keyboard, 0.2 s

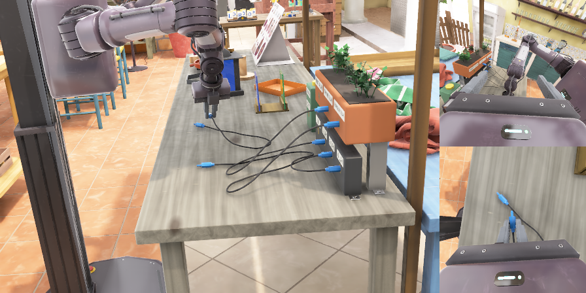R -67 476 1534, -10 89 44, 97 0 22, 13. L -41 107 1617, 15 19 -97, -97 -18 -19, 110. Base. Camera 1342, -3 36 93, 100 8 0

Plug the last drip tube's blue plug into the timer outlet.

R> d20 s2 k1 e8 x13
